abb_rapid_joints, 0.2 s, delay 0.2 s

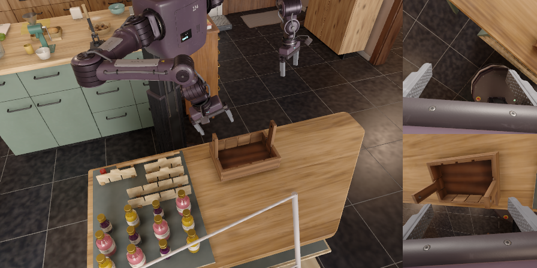R joints 105 73 -104 116 -67 11 -6, 463 -247 325, 17 34 -93, -59 -72 -37, 110. L joints 116 65 -123 112 -70 0 -47, 474 313 283, 17 -1 -99, -3 -100 0, 110. Torso joints 892. Base. Camera 947 -859 1070, -48 52 -71, 77 64 -5
T_ROB_R: MoveAbsJ [105.3,73.1,-104.3,115.7,-67.3,11.4,-6.2], vmax, fine, tool0;
T_ROB_R: g_MoveTo 110.0;
T_ROB_L: MoveAbsJ [115.5,65.0,-122.9,111.6,-70.0,-0.5,-47.3], vmax, fine, tool0;
T_ROB_L: g_MoveTo 110.0;
Set_torso [892.0];
Set_base [0.0,0.0,0.0];

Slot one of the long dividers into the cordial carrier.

T_ROB_R: MoveAbsJ [98.6,83.3,-106.0,114.9,-70.2,3.3,20.9], vmax, fine, tool0;
T_ROB_L: MoveAbsJ [115.5,64.9,-122.9,111.5,-70.0,-0.4,-47.3], vmax, fine, tool0;
Set_base [0.0,0.1,0.0];
